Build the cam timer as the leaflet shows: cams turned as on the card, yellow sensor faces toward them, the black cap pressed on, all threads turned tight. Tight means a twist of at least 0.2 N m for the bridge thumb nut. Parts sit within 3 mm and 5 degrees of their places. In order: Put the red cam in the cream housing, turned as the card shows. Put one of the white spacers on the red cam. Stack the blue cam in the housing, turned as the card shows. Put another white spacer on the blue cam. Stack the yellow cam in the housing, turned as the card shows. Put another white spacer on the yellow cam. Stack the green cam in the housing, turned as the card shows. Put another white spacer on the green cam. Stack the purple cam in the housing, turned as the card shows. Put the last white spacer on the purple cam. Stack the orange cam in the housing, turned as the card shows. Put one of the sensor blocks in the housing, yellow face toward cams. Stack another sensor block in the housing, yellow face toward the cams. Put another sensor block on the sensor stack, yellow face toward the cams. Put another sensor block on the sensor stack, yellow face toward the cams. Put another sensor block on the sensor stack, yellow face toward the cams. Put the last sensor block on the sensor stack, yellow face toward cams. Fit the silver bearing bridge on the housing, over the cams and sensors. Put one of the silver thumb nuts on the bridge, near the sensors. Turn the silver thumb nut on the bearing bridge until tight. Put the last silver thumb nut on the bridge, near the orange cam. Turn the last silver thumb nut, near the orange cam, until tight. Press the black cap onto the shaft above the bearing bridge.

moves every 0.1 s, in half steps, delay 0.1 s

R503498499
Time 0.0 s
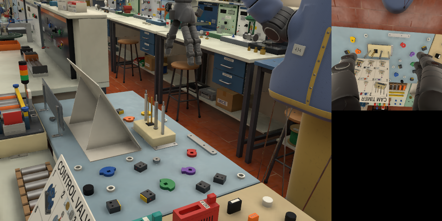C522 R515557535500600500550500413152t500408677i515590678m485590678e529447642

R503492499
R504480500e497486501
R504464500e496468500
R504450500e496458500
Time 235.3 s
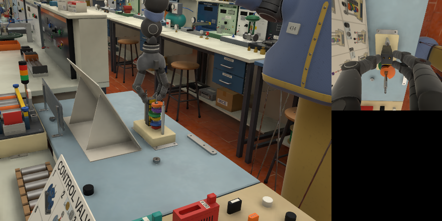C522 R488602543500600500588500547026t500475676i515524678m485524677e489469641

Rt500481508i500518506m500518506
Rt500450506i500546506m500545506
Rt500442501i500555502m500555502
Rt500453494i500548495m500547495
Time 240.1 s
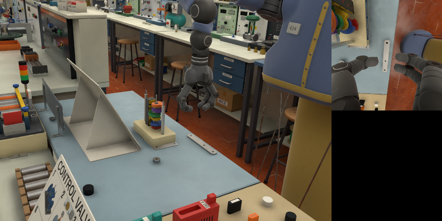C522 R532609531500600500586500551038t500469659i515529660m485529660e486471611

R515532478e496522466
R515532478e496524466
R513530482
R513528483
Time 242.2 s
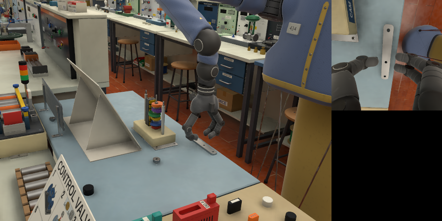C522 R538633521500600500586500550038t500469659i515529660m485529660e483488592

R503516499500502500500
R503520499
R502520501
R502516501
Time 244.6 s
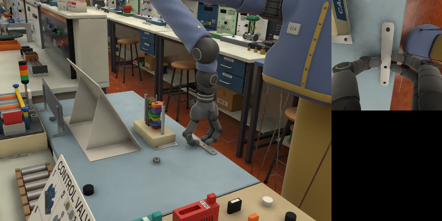C522 R538639521500600500587500549019t500477658i515518659m485518659e482493591

R494426515t500508497m500494498e507440539
R486406527500498500500i500493497e507432565
R476396536500496500500e513422584
R467392541
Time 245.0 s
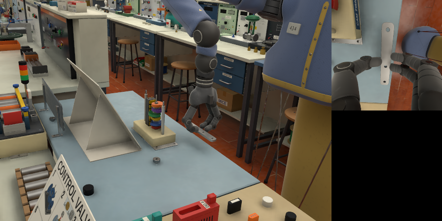C522 R536627524500600500586501550018t500477659i515518660m485518660e484481600

R460394538503498499500
R445398533
R429408529e525448593
R413422520e523460581
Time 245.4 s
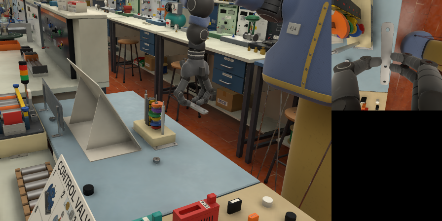C522 R526601533500600499585501552018t500477659i515518660m485518660e488466621

R403438514502502501500e518476565
R403460508502504501500e509492544
R409478502502504501500e503502527
R423494499501504503500e498510512
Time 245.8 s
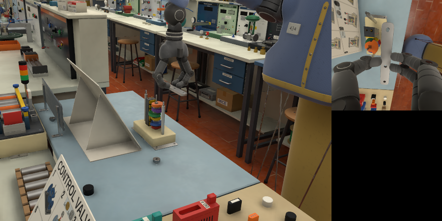C522 R506588537501600500586500551018t500477659i515518660m485518660e492459635

R443504498e496510505
R467510498
R487514499
R498508499
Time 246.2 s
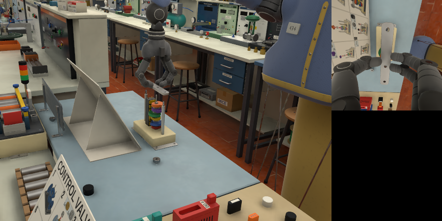C522 R492589537500600500587499550018t500477659i515518660m485518660e492461636

hold
hold
R504504500
R504510500
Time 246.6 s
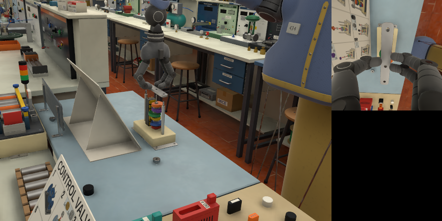C522 R492590537500600500587500550018t500477659i515518660m485518660e491461636

R503510499
R503506499
R503506499
R504508500
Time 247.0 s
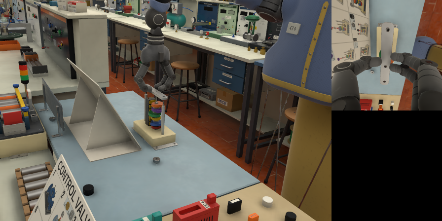C522 R492593537500600500587500550018t500477659i515518660m485518660e490463636

R504508500
R503508499t500509495i500494498
R503510499
R503508499
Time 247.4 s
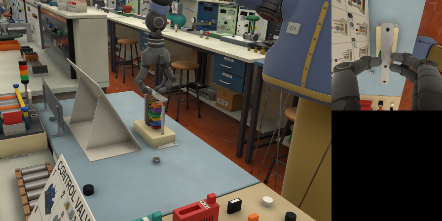C522 R492595537500600500587500550018t500477659i515518660m485518660e490464635

R503504499
hold
hold
hold
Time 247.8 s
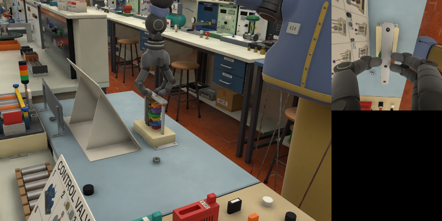C522 R492597537500600500587500550018t500477659i515518661m485518660e489466635

R503506499
R503514499
R503514499
R503506499e499502504
R504502500
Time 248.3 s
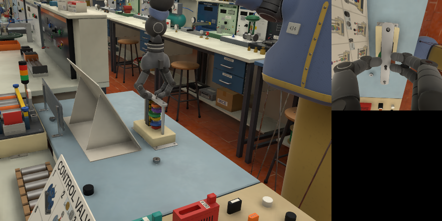C522 R492600537500600500587500550018t500477659i515518661m485518660e489467634

hold
hold
hold
Rt500505498i500496500m500497500
Rt500491511i500512512m500512512
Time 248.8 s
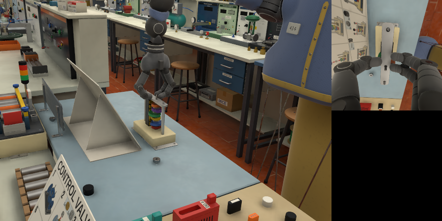C522 R492600537500600500587500550018t500477659i515518661m485518660e489467634

Rt500462521i500542521m500542521
Rt500440519i500555520m500555520
Rt500444508i500555507m500555507
R502496501t500467498i500533498
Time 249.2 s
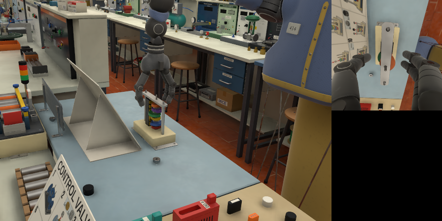C522 R492601537500600500587500550105t500434681i515562683m485562682e489467634

Rt500486496i500518496m500517496
Rt500493497i500511497m500510497
Rt500499500i500507498m500507498
hold
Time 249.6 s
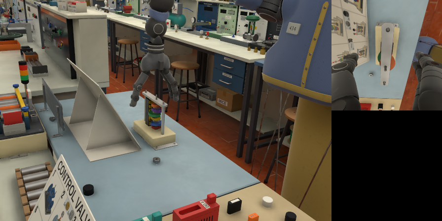C522 R492600537500600500587500550152t500410677i515588679m485587679e489467634

Rt500498500
R503492499t500509499i500492500m500491500
R503486499t500510499i500488500m500488500
R504478500t500510499i500488500m500488500
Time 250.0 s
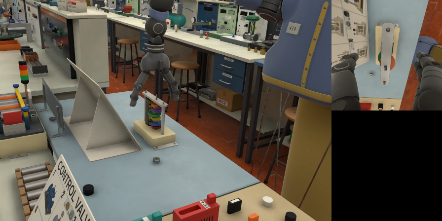C522 R492600537500600500587500550148t500415678i515586679m485585679e489467634

R504470500t500508499i500490499m500489499
R505460498t500507500i500489500m500489500
R508450495500498500500t500506500i500489500m500489500
R512444490500496500500t500506500i500488500m500488500e514468503
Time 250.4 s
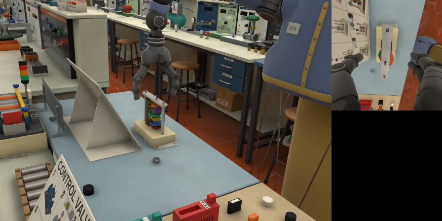C522 R492594537500600500587500550125t500425677i515573678m485572678e490464636

R516444485500492500500t500506500i500488500m500488500
R519450477501488498500t500507500i500488500m500488500
R520460471501486498500t500508500i500488500m500488500
R514468464500486500500t500509500i500488500m500488500
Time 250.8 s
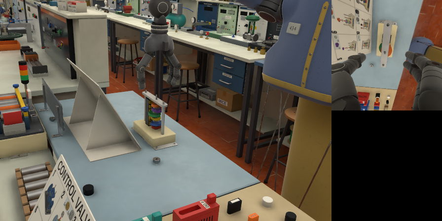C522 R495582533500600500583500556101t500433677i515557678m485557678e493457635

R506474455500484500500t500509500i500488500m500488500
R500482449500482500500t500509500i500488500m500488500
R494492442500482500500t500509500i500488500m500488500e499492442
R488498436500480500500t500509500i500488500m500488500
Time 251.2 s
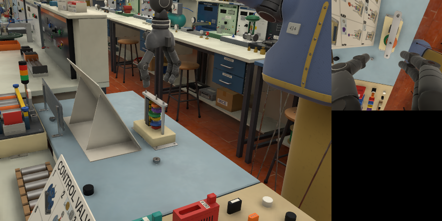C522 R496578523500600500575500566077t500444677i515543678m485543678e494453626

R487502429500476500500t500511500i500488500m500488500
R488510431499472502500t500512500i500489500m500489500
R492516437499472502500t500512500i500495500m500495500
R498526444499472502500t500512500i500496500m500496500
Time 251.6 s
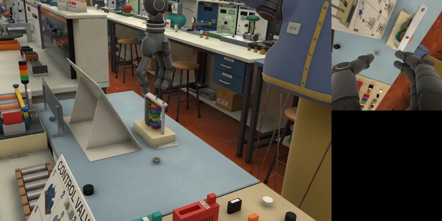C522 R493580509500600501561499579050t500456677i515530678m485529678e493452611

R500534449497472501500t500513500
R501546451497472501500t500502499i500497499m500497499e495524445
R502554456499472502500t500504499i500494499m500495499
R505560459500472500500i500499500m500499500
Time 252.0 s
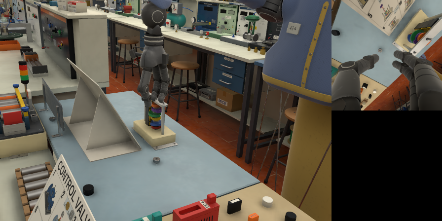C522 R492588497500600501543499590037t500467677i515527678m485526678e493456598

R507562464498474499500t500508499i500497500m500497500
R509564469497474501500t500511498i500496499m500495499
R510564474497474501500t500499500i500501500m500501500e495538457
R513564477497474501500t500499501i500503500m500503500
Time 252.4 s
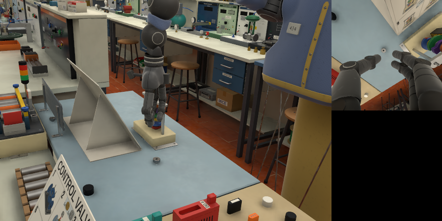C522 R493603490500600501524499597025t500475675i515523677m485522677e491463587

R513562482499476502500i500504501m500505501
R514558486499480502500
R512552490497482501500e483560489
R511546493498486499500e479564499
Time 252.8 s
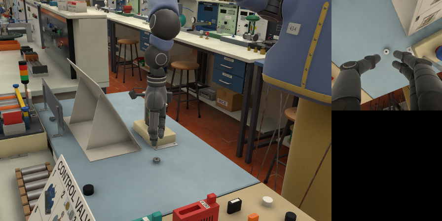C522 R495616486500600501507499600032t500472676i515526678m485526678e491471578

R508540497500490500500e488548493
R508532497499494502500
R508526497499496502500
R505518498
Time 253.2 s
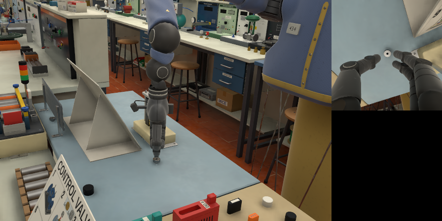C522 R496625485500600500500500600032t500472676i515526678m485527678e488481577

R502514501
R502508501500500500500
hold
R503498499
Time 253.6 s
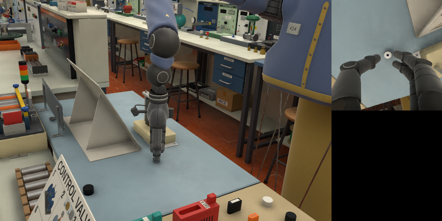C522 R496628485500600500499500600032t500472676i515526678m485527678e488483576

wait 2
R502504501
R501510503
R501516503
R502518501
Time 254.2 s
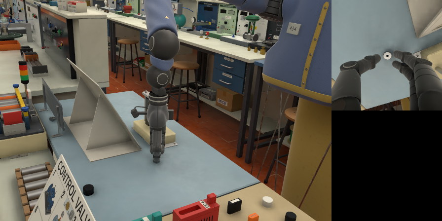C522 R496630486500600500499500600032t500472676i515526678m485527678e488484576

R503520499
R504518500
R504512500
R503506499
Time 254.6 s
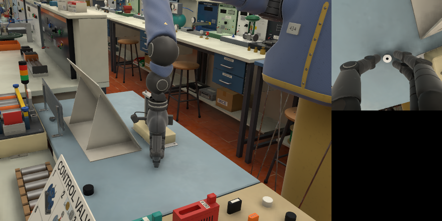C522 R496635486500600500499500600031t500472676i515526678m485527678e487487575

hold
Rt500499500
hold
Rt500499501
Rt500503501i500496500m500496500
Ri500495500
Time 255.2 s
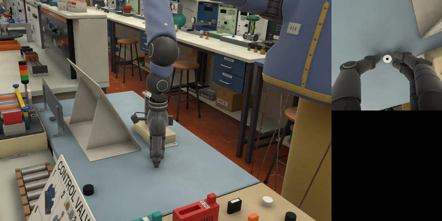C522 R496635486500600500499500600031t500472676i515527678m485527678e487488575

Rt500504500m500495500
Rt500505500i500495500m500495500
R503504503t500505500i500495500m500495500
Rt500505500m500495500
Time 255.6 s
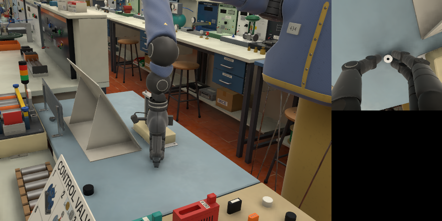C522 R496635485500600499499501600022t500476677i515521678m485521678e487488575

Rt500505500i500495500m500495500
Rt500505500i500495500m500495500
Rt500501500i500495500m500495500
Rt500503499i500498499m500499499
Rt500508497i500496498m500496498
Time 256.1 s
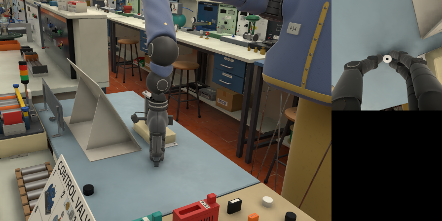C522 R496635485500600499499501600015t500478677i515517679m485516678e487488576

Rt500513495i500493497m500494497
R504502501t500513495m500493497
R503490503i500492497m500492497
R500472506502496501500
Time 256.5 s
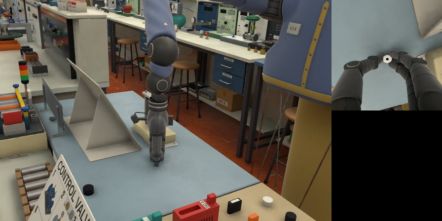C522 R496635485500600499499501600013t500480676i515516678m485516678e487488575

R494448515500490500500e504462519
R489432528500482500500
R478422547500468500500e496458562
R468422563501458498500e490472584
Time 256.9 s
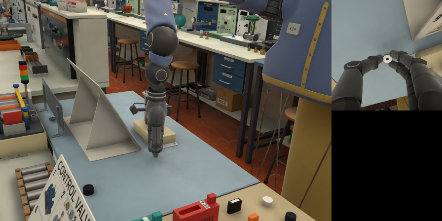C522 R494626489499600500492500600013t500480676i515516678m485516678e488480580

R460422572503454499500
R459422574503452499500e503450587
R465420576503452499500e499472598
R469424582502454501500e502476601
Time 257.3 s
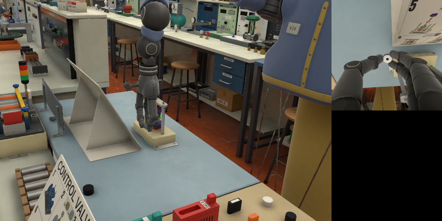C522 R486609504500600500459500591013t500480676i515516678m485516678e487470600

R475430589502454501500e511464596
R480434593503454499500e510478602
R488442598503456499500e509498611
R496452601503458499500
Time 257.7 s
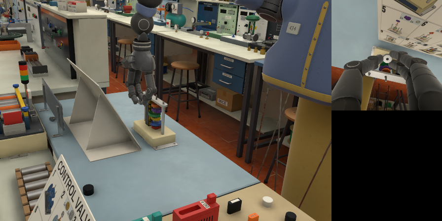C522 R480594523499600499430500571013t500480676i515516678m485516678e489464623

R504462596503460499500
R513474584503464499500
R519488569503470499500
R519500552502476501500
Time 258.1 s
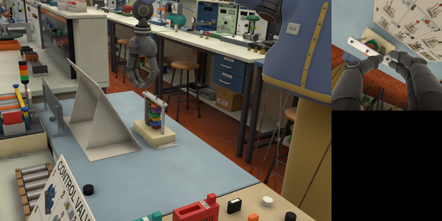C522 R480586544500600500412500547013t500480676i515516678m485516678e493462645

R513508533500486500500
R509512516501492498500
R507510505
R504502500502500501500
